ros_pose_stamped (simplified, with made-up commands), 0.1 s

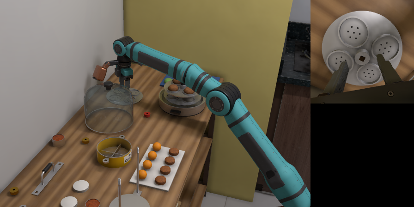R 875 -548 48, 0 0 -100, -50 87 0, 57. Camera 660 1252 1019, 3 -86 -50, -100 -5 3
pose: {position: {x: 0.8755, y: -0.5484, z: 0.0483}, orientation: {x: -0.258, y: 0.966, z: 0.000, w: 0.001}}
gripper: {position: 0.0566}

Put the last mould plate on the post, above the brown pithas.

pose: {position: {x: 0.8748, y: -0.5481, z: 0.0365}, orientation: {x: -0.258, y: 0.966, z: 0.001, w: 0.001}}
